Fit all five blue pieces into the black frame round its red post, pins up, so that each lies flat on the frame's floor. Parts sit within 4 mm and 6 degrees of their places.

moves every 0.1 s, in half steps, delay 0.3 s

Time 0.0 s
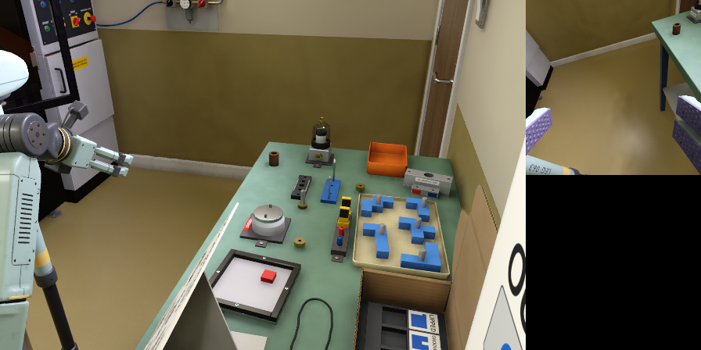C527 R413596460515552584591526468120e398639359

hold
R500494500
R500480500e500480500
R500464500e500464500
R500454500e500454500
R500456500e500454500
R500464500e498464501
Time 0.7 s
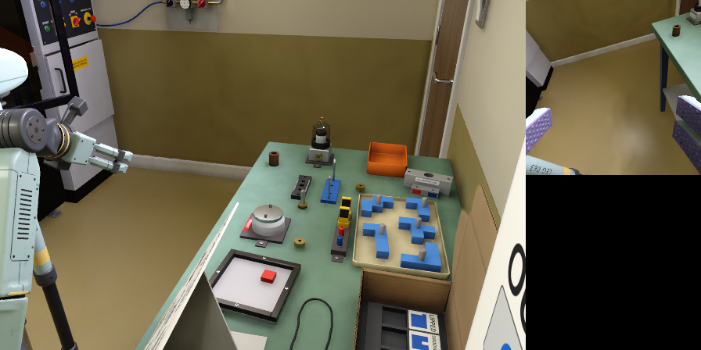C527 R413593460515552584591526468120e399637359

R500480500
hold
hold
hold
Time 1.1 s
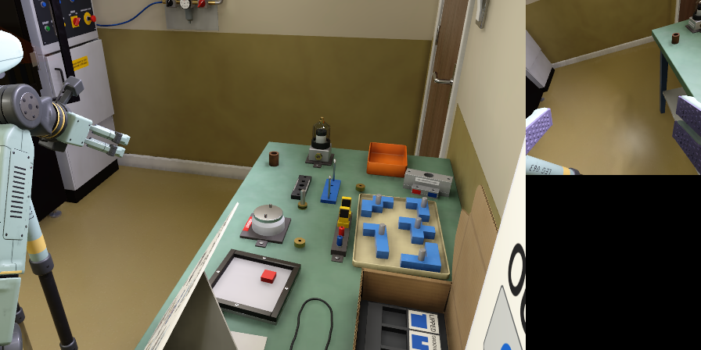C527 R413584460515552584591526468120e398628359

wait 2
R502498499
R509494498500502500500e492490494
R520488496499506498500e478470484
R534484494497512497500e464454473
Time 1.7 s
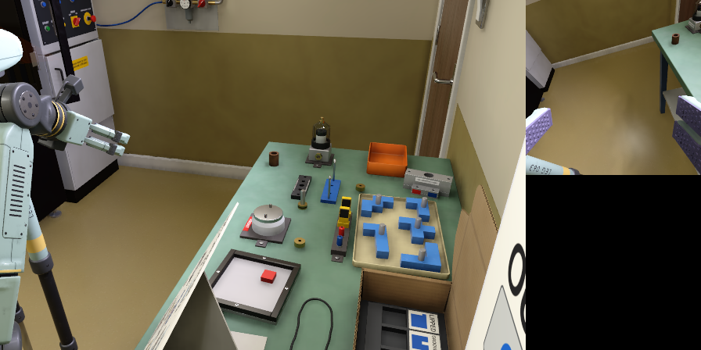C527 R413584460515552584591526468120e398628359

R549478489495516497500e454440465
R564476482495520497500e437422464
R577476470493526495500e424410467
R588478458492530494500
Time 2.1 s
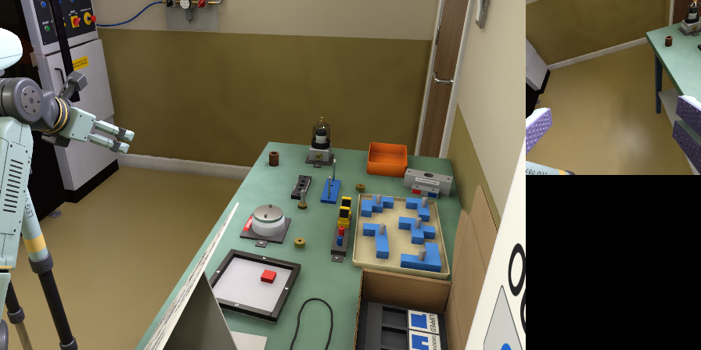C527 R417582459519553583590525464120e394622356

R598482445491534492500e406402480
R605488428489538494500e385386486
R601490412488540492500e387386500
R594494403487538490500e407404512
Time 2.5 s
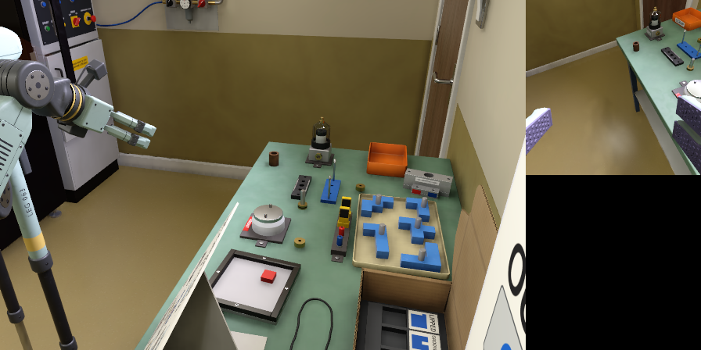C527 R432577454534556576583520448120e383606350

R581500398485536492500e418418518
R566500398486534493500e427428523
R549500410488528492500e440442523
R534500429489522494500e456456519
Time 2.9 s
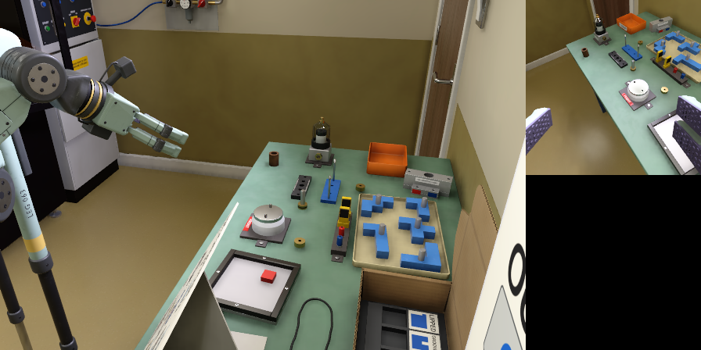C527 R453575437554560559568511427120e362584349

R517500456493514498500e475472514
R509500479e488486508
R503500495499502498500
R500500500
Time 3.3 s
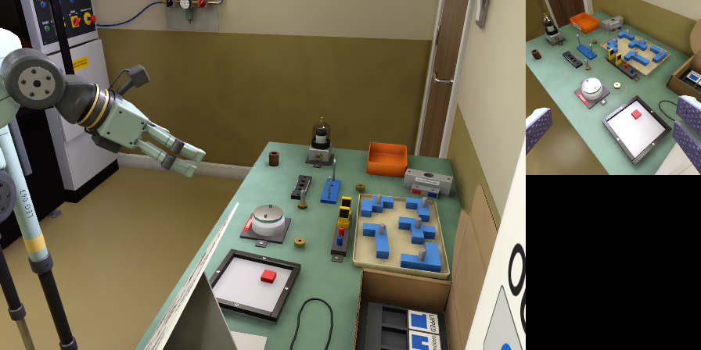C527 R464575419567562542552501415120e350572353

hold
hold
B500501500
B501504500
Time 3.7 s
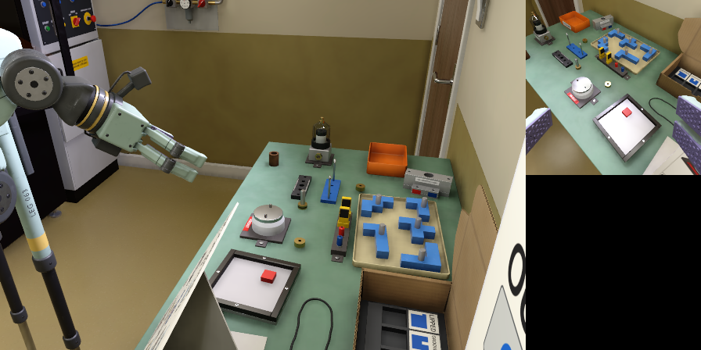C527 R465576416568562539550500413120e348570354

B501508500
B502512500
B502515500
B503518500
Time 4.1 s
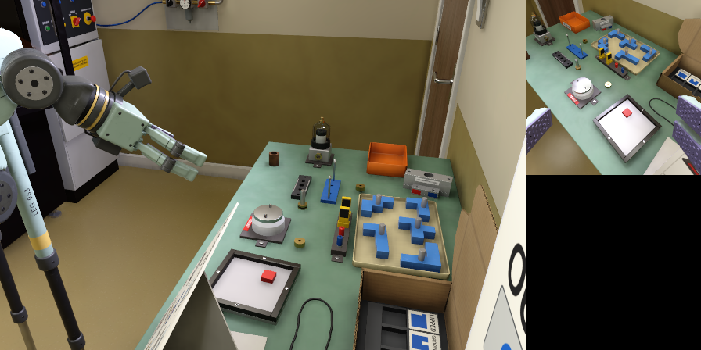C527 R466575417568562539550500413120e349570355

B504522500
B504525500
B505528500
B505530500
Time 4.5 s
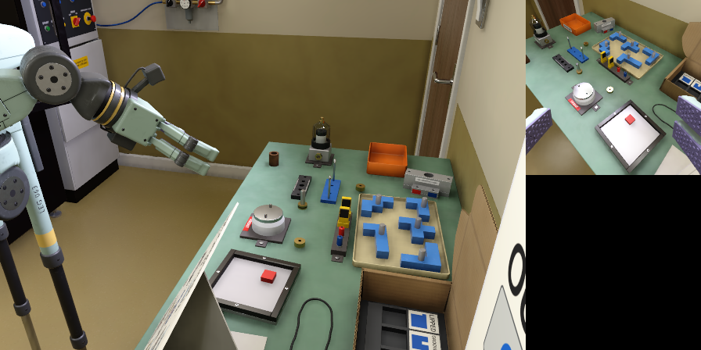C527 R470575422568562539550500413120e353570359

B506533500
B506536500
B506538500
B506539500
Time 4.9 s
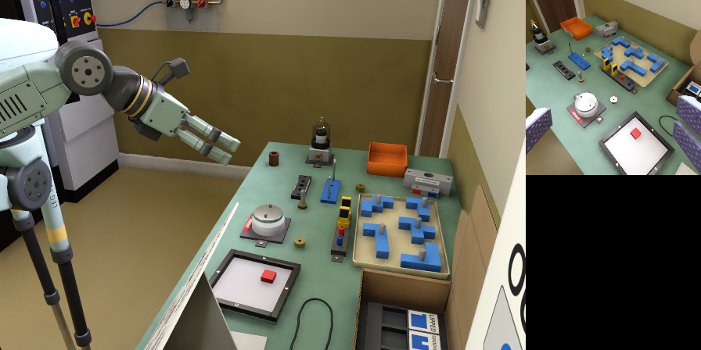C527 R478575431568562539550500413120e360570368

B507542500
B507544500
B507544500
B508546500
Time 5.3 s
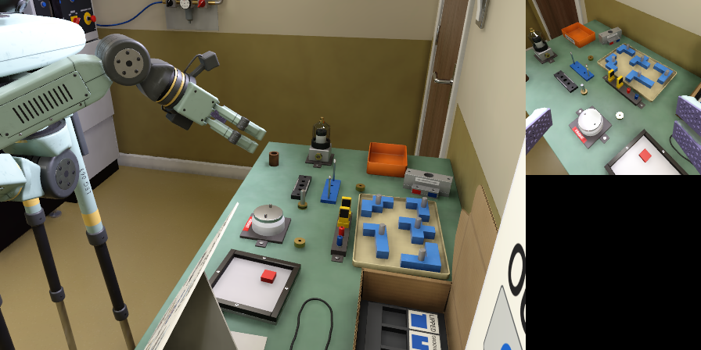C527 R489575443568562539550500413120e371570380

B508546500
B508546500
B508547500
B508546500
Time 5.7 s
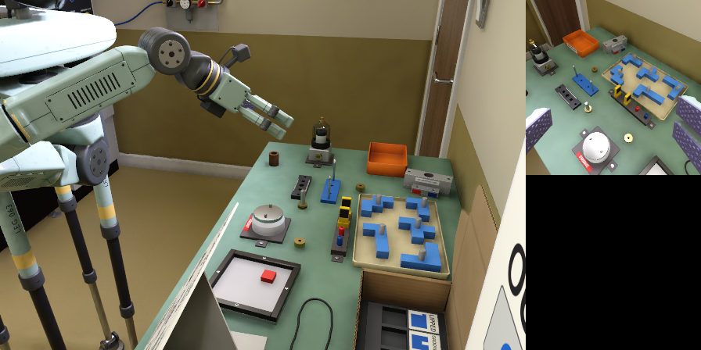C527 R502575457568562539550500413120e384570394

B507545500
B507545500
B507544500
B507543500
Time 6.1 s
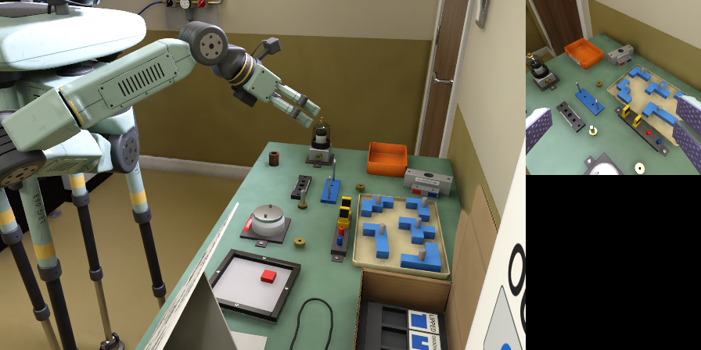C527 R516575472568562539550500413120e397570409

B507542500
B507540500
B507537499
B506535499
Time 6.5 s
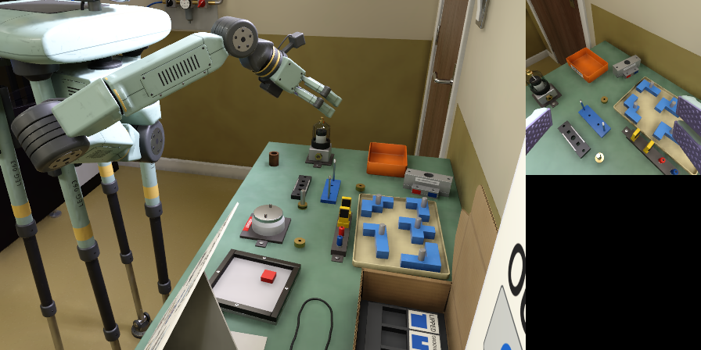C527 R528575486568562539550500413120e410570423

B505533500
B505531501
B505527500
B504524500
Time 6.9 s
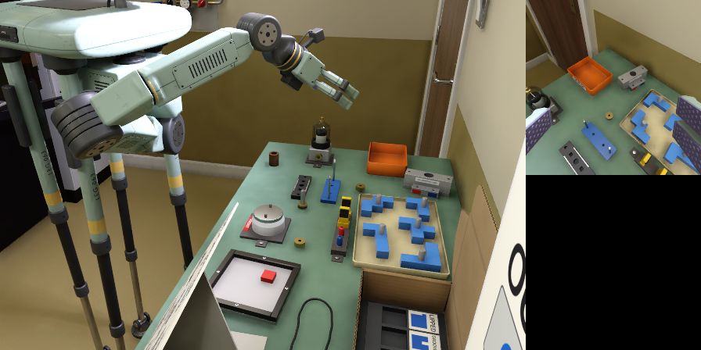C527 R539575497568562539549500413120e420570435

B503521500
B503518500
B503515500
B502511500
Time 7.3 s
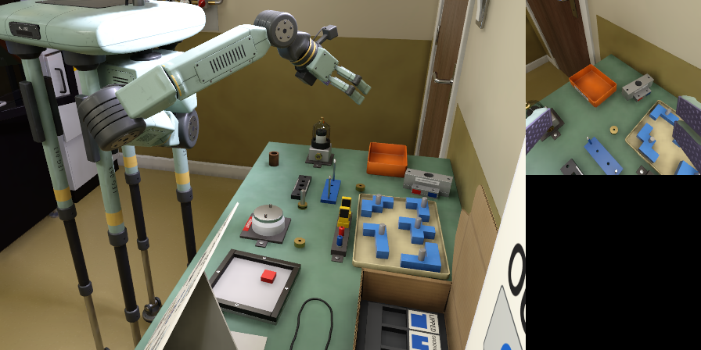C527 R547576506568562539550500413120e429570444

B501508500
hold
hold
hold
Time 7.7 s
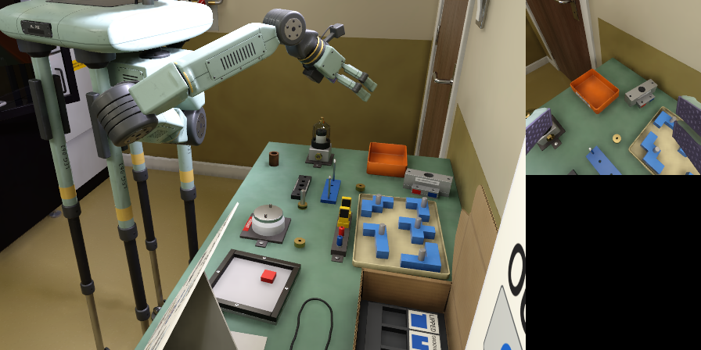C527 R551576511568562539550500413120e433570449

R516518488500506500460
R536540477498514501460e515506495
R552560466500520503460e526510493
R561570461500524503460e535516491
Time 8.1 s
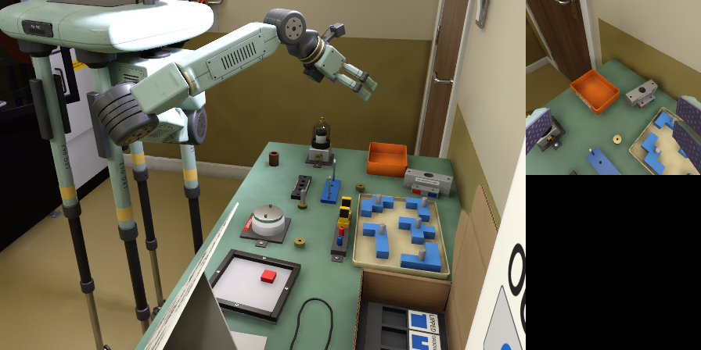C527 R551576511568562539549500413120e434570449

R564574458498528501460e539514493
R567576455498530501460e546518492
R569578454498530501460e550518494
R569578454500530503460e550508499
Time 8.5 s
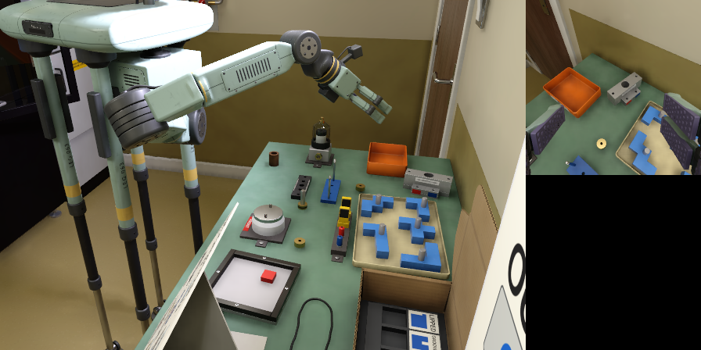C527 R562588504572564528536500407096e439572448

R567578455500528503460
R566578457498526501460
R563572456498524501500
R558568460498522501500
